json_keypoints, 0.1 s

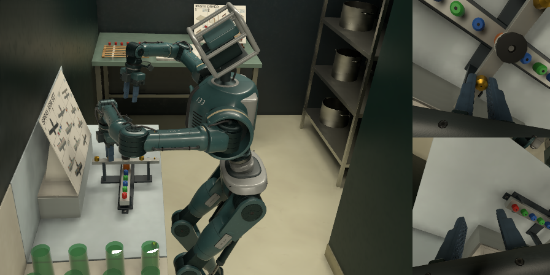R 382 -301 216, 12 11 -99, -68 73 0, 44. L 452 10 113, 0 0 -100, -36 93 0, 17. Base. Camera 311 1460 1043, -13 -86 -50, -99 12 6
{"right": {"points": [368.2, -314.3, 334.4, 404.0, -324.7, 215.9, 360.5, -277.7, 215.9]}, "left": {"points": [452.0, 10.8, 233.2, 445.8, 27.8, 113.2, 458.9, -6.8, 113.3]}, "base": [0.0, 0.0, 0.000]}

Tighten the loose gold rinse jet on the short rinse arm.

{"right": {"points": [368.4, -314.3, 334.1, 404.2, -324.7, 215.6, 360.6, -277.8, 215.6]}, "left": {"points": [452.3, 10.9, 233.4, 455.0, 26.4, 113.3, 449.9, -5.4, 113.4]}, "base": [-0.2, 0.0, 0.000]}
